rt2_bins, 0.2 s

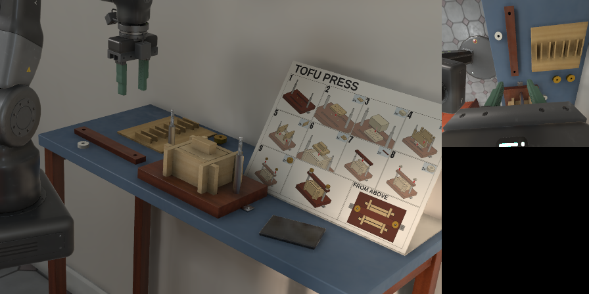R 396 188 178, 0 -1 -100, 94 34 0, 50. Camera -157 -1283 698, 44 81 -39, 89 -45 7

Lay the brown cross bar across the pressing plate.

0 116 155 109 128 127 127 139
